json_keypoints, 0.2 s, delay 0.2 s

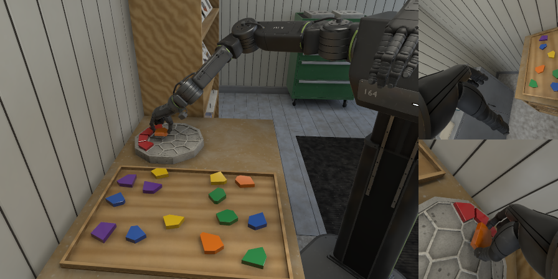R 456 -632 75, -5 -22 -98, 69 -72 12, 27, tips 13 12 104, 13 65 105, 6 37 53, -8 35 47, -18 35 43. L 409 43 440, 0 0 -100, -100 0 0, 81, tips 13 10 103, 18 -89 104, 3 -90 105, -11 -90 102, -24 -88 86. Base. Camera 925 204 586, -55 -66 -51, -76 65 -1
{"right": {"points": [462.3, -606.1, 192.2, 440.1, -615.3, 72.3, 472.4, -648.8, 78.1], "thumb": [12.7, 11.7, 104.4], "index": [12.9, 65.0, 105.3], "middle": [5.6, 37.4, 52.9], "ring": [-8.1, 35.5, 46.7], "little": [-18.2, 35.1, 42.5]}, "left": {"points": [409.3, 42.6, 559.7, 358.9, 42.7, 439.7, 459.5, 42.8, 439.6], "thumb": [12.6, 10.4, 103.3], "index": [17.7, -89.0, 104.3], "middle": [3.3, -89.5, 105.2], "ring": [-10.5, -90.1, 102.1], "little": [-23.7, -87.9, 85.7]}, "base": [0.0, 0.0, 0.000]}

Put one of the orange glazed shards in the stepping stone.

{"right": {"points": [459.1, -648.9, 184.0, 439.2, -661.5, 65.3, 454.0, -689.4, 70.0], "thumb": [13.7, 26.4, 102.3], "index": [14.3, 50.6, 103.3], "middle": [5.6, 37.5, 52.9], "ring": [-8.2, 35.6, 46.5], "little": [-18.0, 35.1, 42.5]}, "left": {"points": [409.2, 42.6, 559.7, 358.9, 42.8, 439.7, 459.5, 42.9, 439.7]}, "base": [-0.1, 0.2, 0.000]}
